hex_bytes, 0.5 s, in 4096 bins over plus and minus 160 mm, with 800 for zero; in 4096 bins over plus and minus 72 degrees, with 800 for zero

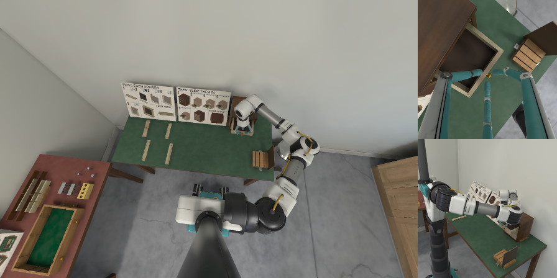R 243 993 490, 20 98 2, -2 2 -100, 29, tips 0 -21 199, 18 11 199, -18 10 199. Base. Camera 1180, 0 92 40, 100 0 0

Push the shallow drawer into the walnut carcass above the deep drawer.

6C18C3825A2F8974DAD5D800800800800800800800800800800800800
